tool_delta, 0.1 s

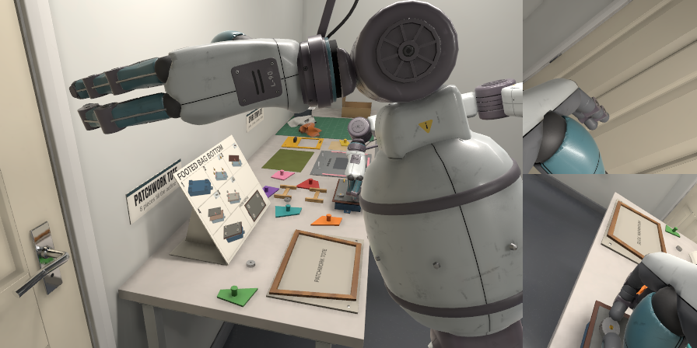R 339 588 1260, 2 100 1, -42 2 -91, 7, tips 24 38 132, 27 76 134, 9 54 84. L -120 48 419, -73 9 68, 66 -19 73, 119, tips 21 14 152, 30 -130 154, 6 -130 154. Base. Camera 636, 0 36 93, 100 1 0

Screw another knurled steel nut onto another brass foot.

R500498501498499553497t501503499i500498500m500500500 L500500500500500500500t500500500i500500500m500500500 B500500500
